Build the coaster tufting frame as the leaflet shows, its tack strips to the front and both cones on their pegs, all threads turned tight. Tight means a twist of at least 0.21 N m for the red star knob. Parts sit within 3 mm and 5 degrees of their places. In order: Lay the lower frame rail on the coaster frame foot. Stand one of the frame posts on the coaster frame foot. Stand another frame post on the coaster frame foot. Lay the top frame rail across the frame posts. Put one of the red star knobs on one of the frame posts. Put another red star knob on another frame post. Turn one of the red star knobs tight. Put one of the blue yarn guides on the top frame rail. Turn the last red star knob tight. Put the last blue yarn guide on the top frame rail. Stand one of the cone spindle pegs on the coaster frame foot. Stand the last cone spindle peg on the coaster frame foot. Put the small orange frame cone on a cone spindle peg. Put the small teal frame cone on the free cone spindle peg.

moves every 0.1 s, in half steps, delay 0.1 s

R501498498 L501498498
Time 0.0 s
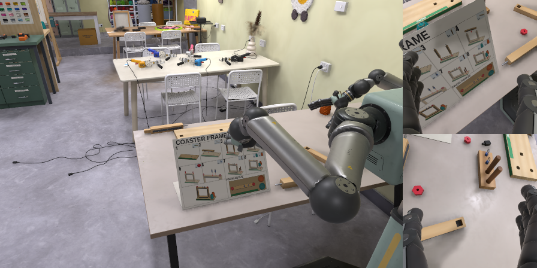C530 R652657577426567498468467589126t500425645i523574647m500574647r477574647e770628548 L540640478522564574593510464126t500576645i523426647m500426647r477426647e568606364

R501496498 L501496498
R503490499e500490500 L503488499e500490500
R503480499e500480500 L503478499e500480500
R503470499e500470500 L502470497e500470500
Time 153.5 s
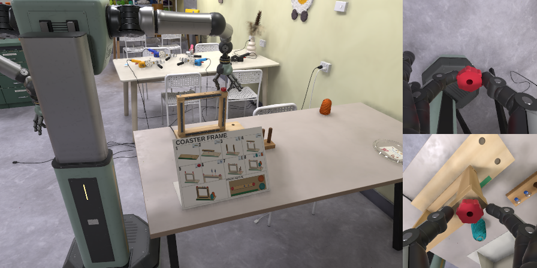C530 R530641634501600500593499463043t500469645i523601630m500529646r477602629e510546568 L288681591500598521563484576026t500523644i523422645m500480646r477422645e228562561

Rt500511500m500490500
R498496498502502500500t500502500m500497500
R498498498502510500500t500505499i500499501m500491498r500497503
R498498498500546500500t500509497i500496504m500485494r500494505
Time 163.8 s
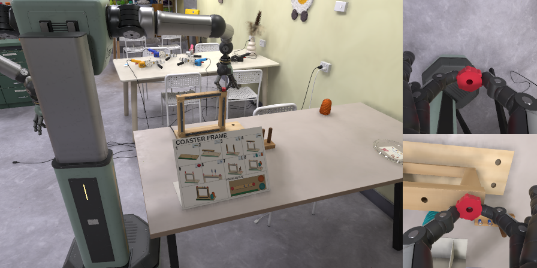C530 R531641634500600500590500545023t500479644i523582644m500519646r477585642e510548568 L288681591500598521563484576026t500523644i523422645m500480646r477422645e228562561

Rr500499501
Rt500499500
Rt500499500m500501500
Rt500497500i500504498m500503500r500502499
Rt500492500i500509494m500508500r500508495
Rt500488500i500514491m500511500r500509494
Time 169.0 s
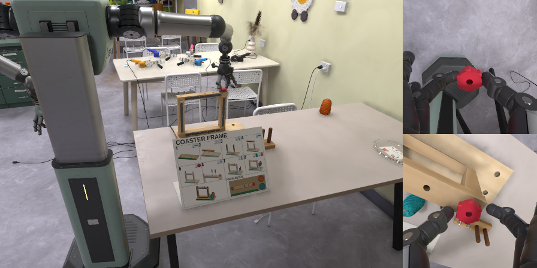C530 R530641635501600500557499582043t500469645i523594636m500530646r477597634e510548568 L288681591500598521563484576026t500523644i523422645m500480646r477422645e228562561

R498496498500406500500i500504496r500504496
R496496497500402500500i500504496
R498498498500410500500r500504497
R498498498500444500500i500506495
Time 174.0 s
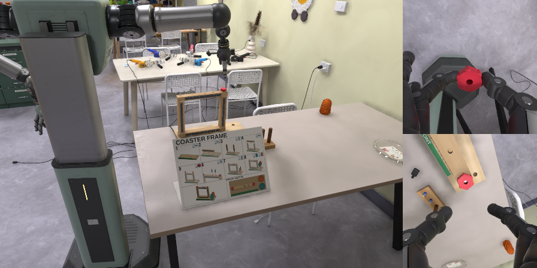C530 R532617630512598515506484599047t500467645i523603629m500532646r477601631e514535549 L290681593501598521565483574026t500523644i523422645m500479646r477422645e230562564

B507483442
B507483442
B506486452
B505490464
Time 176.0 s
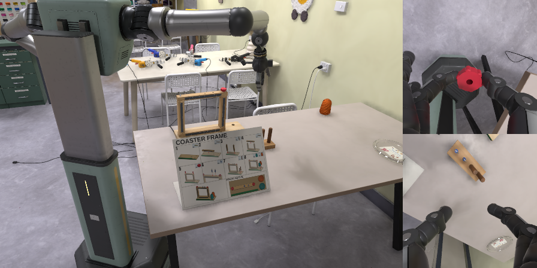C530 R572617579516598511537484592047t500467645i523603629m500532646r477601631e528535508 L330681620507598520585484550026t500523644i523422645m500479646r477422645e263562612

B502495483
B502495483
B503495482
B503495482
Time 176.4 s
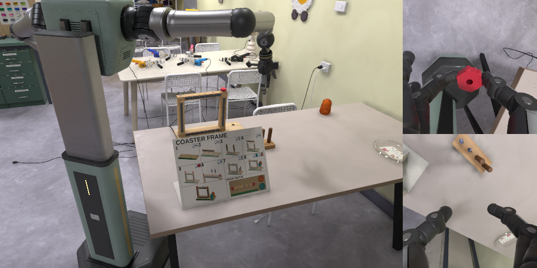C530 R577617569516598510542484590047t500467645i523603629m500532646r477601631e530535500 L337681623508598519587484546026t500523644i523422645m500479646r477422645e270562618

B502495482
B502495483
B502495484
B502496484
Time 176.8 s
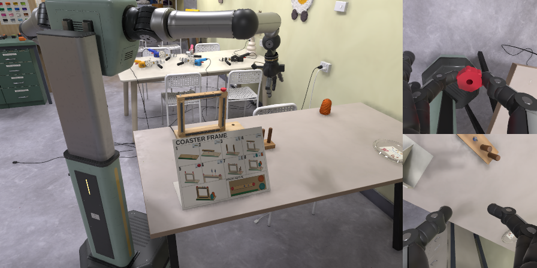C530 R581617559517598509546484587047t500467645i523603629m500532646r477601631e530535493 L345681626509598519590484541026t500523644i523422645m500479646r477422645e278562625

B502496485
B502496485
B502496486
B502496487
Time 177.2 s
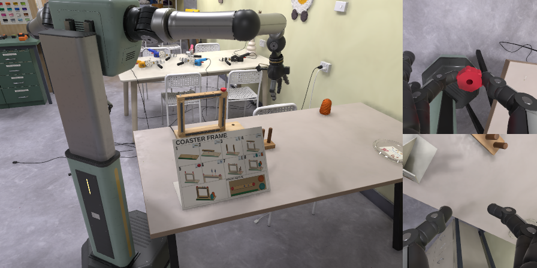C530 R584617550517598508550484585047t500467645i523603629m500532646r477601631e530535486 L352681628510598518592484537026t500523644i523422645m500479646r477422645e284562630

B502496488
B502497490
B501498491
B501498492
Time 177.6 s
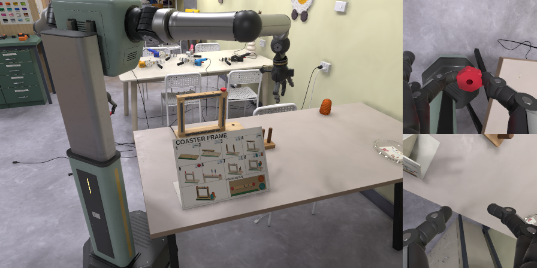C530 R587617543517598508553484583047t500467645i523603629m500532646r477601631e531535481 L357680629510598518593484533026t500523644i523422645m500479646r477422645e290562634

B501498493
B501499495
B500499496
hold
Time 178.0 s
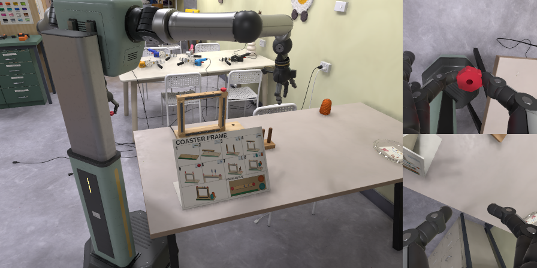C530 R588617539518598507555484582047t500467645i523603629m500532646r477601631e530535478 L360680630511598518594484531026t500523644i523422645m500479646r477422645e293562636

hold
hold
hold
hold
hold
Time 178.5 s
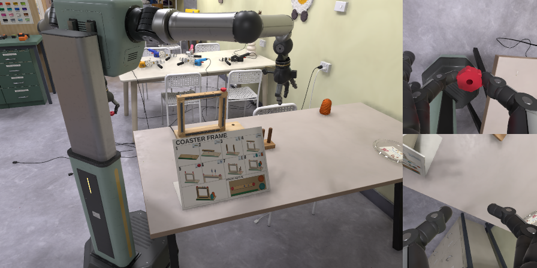C530 R588617538518598507555484582047t500467645i523603629m500532646r477601631e530535478 L360681630511598518594484531026t500523644i523422645m500479646r477422645e293562636

hold
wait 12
B499500497
B494499485
B489499470
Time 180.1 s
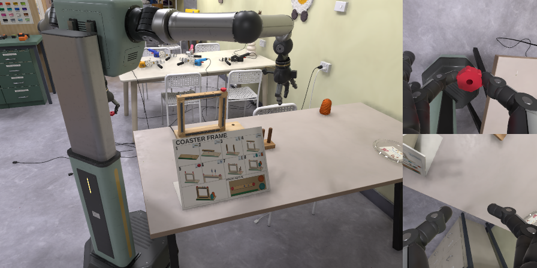C530 R588617537518598507556484581047t500467645i523603629m500532646r477601631e530535477 L361681630511598518594484530026t500523644i523422645m500479646r477422645e294562636

B487499465
B490499473
hold
hold
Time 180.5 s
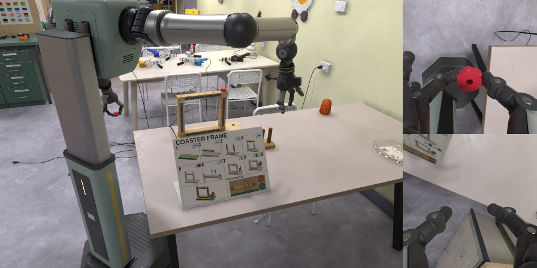C530 R586617514518598506563484576047t500467645i523603629m500532646r477601631e523535461 L368680627513598517596484522026t500523644i523422645m500479646r477422645e301562640

hold
hold
hold
hold
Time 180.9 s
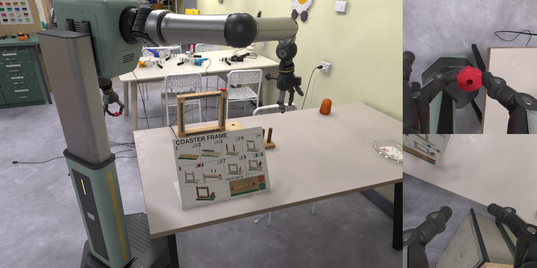C530 R587617517518598505563484576047t500467645i523603629m500532646r477601631e523535461 L368681629513598516596484522026t500523644i523422645m500479646r477422645e302562640

hold
hold
hold
hold
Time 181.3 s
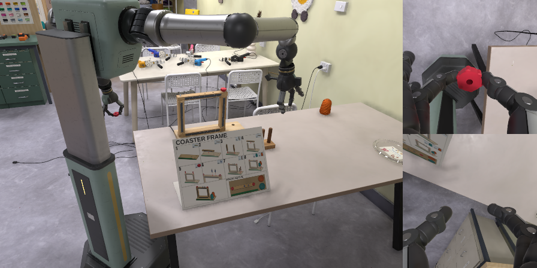C530 R586617515518598506563484576047t500467645i523603629m500532646r477601631e523535461 L368680628513598517596484522026t500523644i523422645m500479646r477422645e302562640

R480518534499494498500t500502500m500498500r500502498
R463540565499486494500t500506500m500495500
R453552582497478490500t500509500m500491500
R450558591499474489500t500511500m500489500r500502498
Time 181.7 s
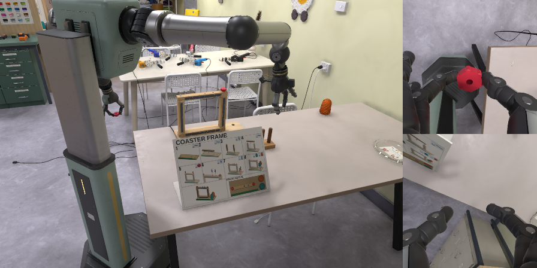C530 R582623525521598506557483581042t500469645i523603629m500529646r477601631e524537463 L368680628513598517596484522026t500523644i523422645m500479646r477422645e302562640

R450558593498470488500t500505499i500499501m500494499r500501499
R450558593495468487500t500501500i500499500m500501500r500502498
R450560593494466485500t500502500m500499500
R450562591494464485500t500502500m500497500
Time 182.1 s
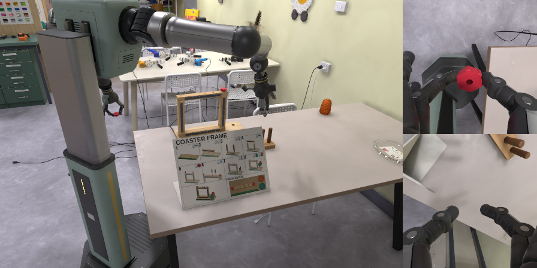C530 R571637546528596508535482592029t500476645i523601631m500523646r477600632e529545472 L368681628513598517596484522026t500523644i523422645m500479646r477422645e302562640

R449566589493462483500t500510497i500500499m500485496r500500499
R451568588493462483500t500502500i500504496m500499500r500503497
R455572583493464483500t500502500m500499500r500503497
R457582578490464483500t500498501m500505502r500502498e500562573
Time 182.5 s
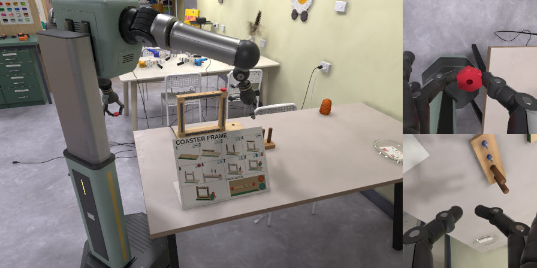C530 R561652566536593512506485599017t500481644i523597634m500516645r477598633e532558485 L368681628513598517596484522026t500523644i523422645m500479646r477422645e302562640

R465590564490468483500t500499501r500502498e495558567
R472600553491470484500e488558560
R482610538492472486500r500503498e483558551
R494610526493476488500e480554546 L498498497
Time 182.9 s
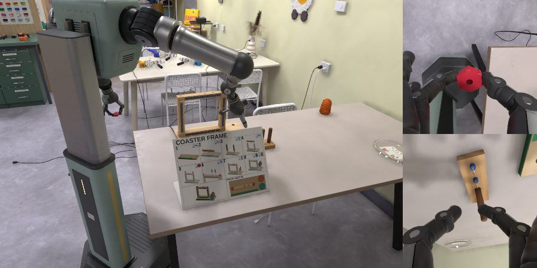C530 R555673580544589514481494598022t500479645i523598633m500519646r477597634e531572500 L368681629513598517596484522026t500523644i523422645m500479646r477422645e302562640

R507596517494482490500r500504497
R515570510498488492500r500504496
R511538503500494496500
R506510499r500503497
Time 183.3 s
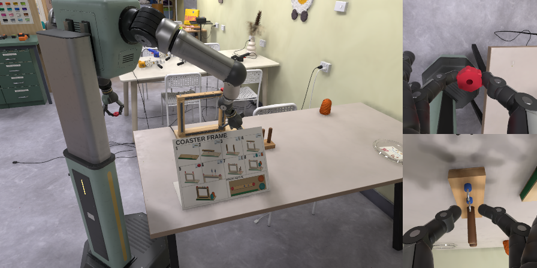C530 R556692584548587515469500595022t500479645i523598633m500519646r477600632e527582509 L368681628513598517596484522026t500523644i523422645m500479646r477422645e302562640

Rr500502498
hold
hold
hold
R502500499r500503498
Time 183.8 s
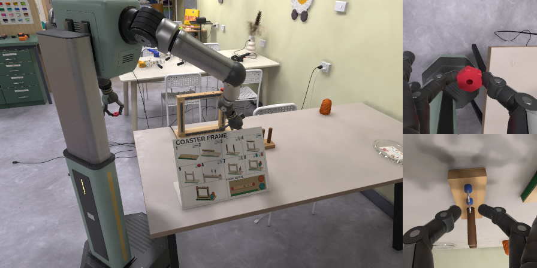C530 R557692584548586516469500595022t500479645i523598633m500519646r477598633e527583509 L368681628513598517596484522026t500523644i523422645m500479646r477422645e302562640

hold
Rr500504496
Rr500503497
hold
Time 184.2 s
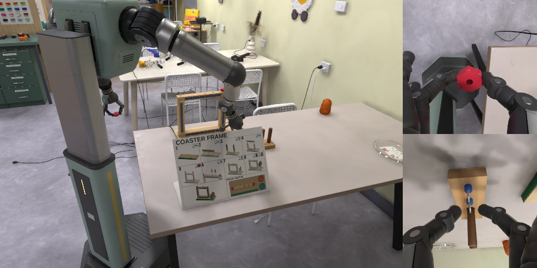C530 R557692584548586516469500595022t500479645i523598633m500519646r477600631e527583510 L368681628513598517596484522026t500523644i523422645m500479646r477422645e302562640

hold
R512520500500502500500
R523540503500504500500
R521542504
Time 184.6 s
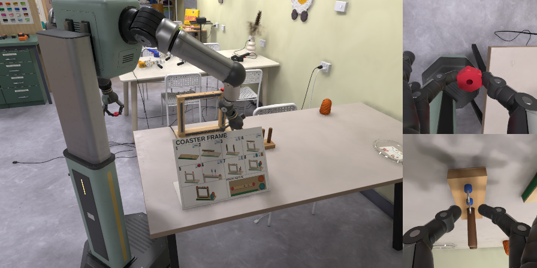C530 R558694584548586515469500595022t500479645i523598633m500519646r477602629e526584511 L368680628513598517596484522026t500523644i523422645m500479646r477422645e302562640

R516530504
R513524502
R509516500
R503508498
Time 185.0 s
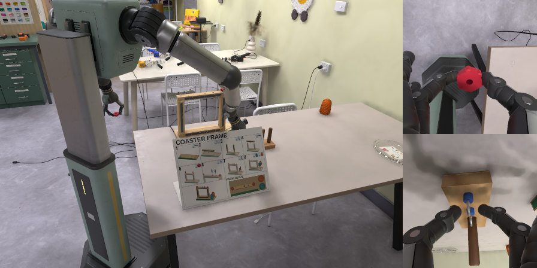C530 R562702585548586515471500596022t500479645i523598633m500519646r477602629e523588516 L368681628513598517596484522026t500523644i523422645m500479646r477422645e302562640

hold
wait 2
Rt500503500m500498500
Rt500505500m500496500
Rt500505500
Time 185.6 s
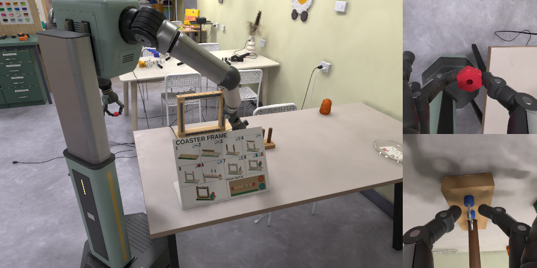C530 R563703585548586515470500596021t500480645i523598633m500519646r477602629e522589516 L368681628513598517596484522026t500523644i523422645m500479646r477422645e302562640

Rt500505500m500496500
Rt500505500m500496500
Rt500505500m500496500
Rt500505500m500496500
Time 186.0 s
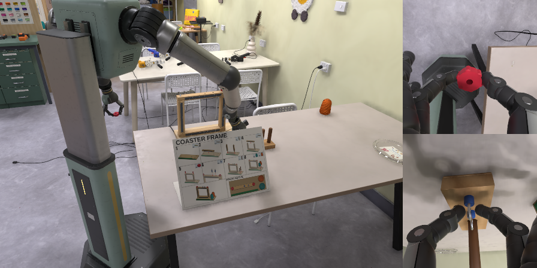C530 R563703585548586515470500596011t500485645i523598633m500514646r477602629e523589516 L368681628513598517596484522026t500523644i523422645m500479646r477422645e302562640

Rt500505500m500496500
Rt500505500m500496500
Rt500505500m500496500
R499492498m500496500
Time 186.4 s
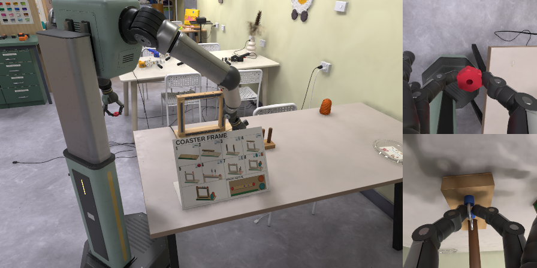C530 R563703585548586515471500596001t500491645i523598633m500509646r477602629e523589516 L368681628513598517596484522026t500523644i523422645m500479646r477422645e302562640

R499480498t500501500m500498500
R500464500t500504498i500504496m500494497r500499501
R500448500t500507497i500501499m500490496r500495504
R499452498i500498502r500494505
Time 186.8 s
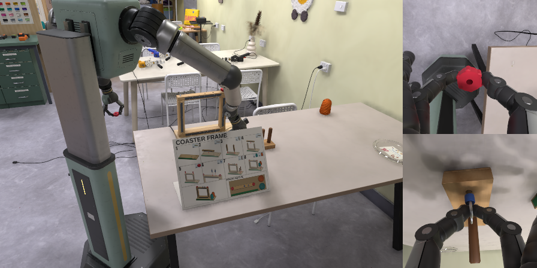C530 R563699585548586515470500596000t500493645i523598633m500507646r477602629e524587514 L368681628513598517596484522026t500523644i523422645m500479646r477422645e302562640

R499474498t500505498i500497503m500495498r500494505
Ri500497502m500494497r500494505e502494508
Ri500496502r500493505
Ri500498502m500493497r500493505
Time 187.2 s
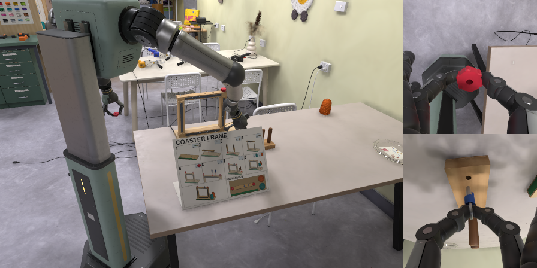C530 R563693585548586515471500596000t500495645i523593637m500505646r477596635e526583512 L368680628513598517596484522026t500523644i523422645m500479646r477422645e302562640

Rr500493504
Rt500506498i500501499r500493504
Rt500506497r500493504
Ri500497502m500492496r500493504
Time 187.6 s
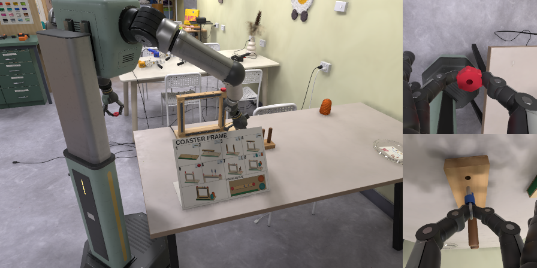C530 R563693585548586515471500596000t500495645i523590639m500505646r477587640e526583512 L368681628513598517596484522026t500523644i523422645m500479646r477422645e302562640

R496498498i500495503r500494503
hold
R499498498i500498501r500497501
Rt500507497i500498501m500491496r500498501
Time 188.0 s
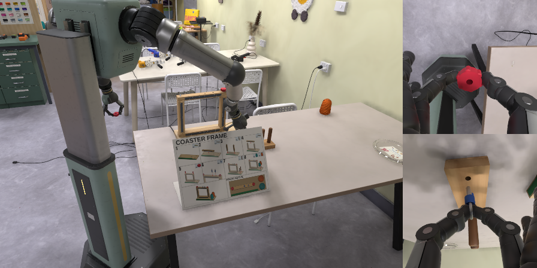C530 R563693585548586515471500596000t500495645i523585642m500505646r477580644e526583512 L368681628513598517596484522026t500523644i523422645m500479646r477422645e302562640

Ri500498501 L502494499500496500500
L520462495496478498500
Ri500498501m500490495 L542428492492458493500
Ri500498501 L555424492491444492500
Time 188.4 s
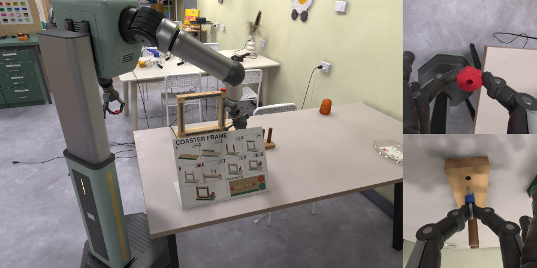C530 R563693585548586515471500596000t500495645i523584643m500505646r477578645e526583512 L371675628512598516593483534026t500523644i523422645m500479646r477422645e302561641

Ri500498501 L560434491492438493500
Rt500508496i500498501 L564440491490436494500
L564446491489432493500
L567450489489428493500
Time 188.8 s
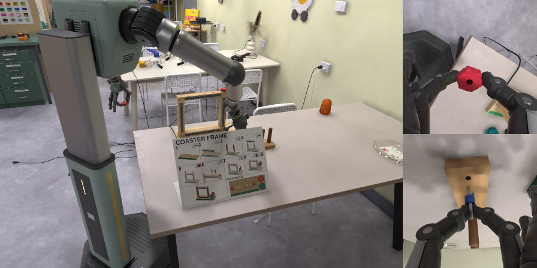C530 R563693585548586515471500596000t500495645i523582644m500505646r477578645e526583512 L384661626511598514567482572026t500523644i523422645m500479646r477422645e314560648

L568454486489426493500
L573458486489420493500
L575460487489414493500e614466527
L581460488487406494500e624438524
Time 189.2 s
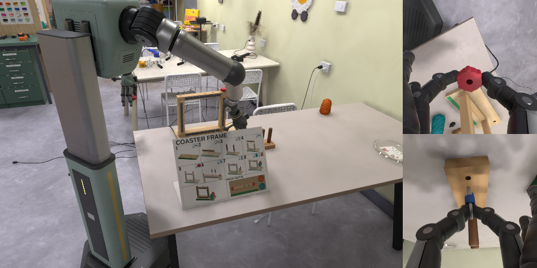C530 R563693585548586515471500596000t500495645i523581644m500505646r477578645e526583512 L400652624509599512515487598026t500523644i523422645m500479646r477422645e334560654

L585460488487400494500e629420512
L588460484487396494500e625410500
L589460486488396495500e615422487
L591462485490396494500e597450479
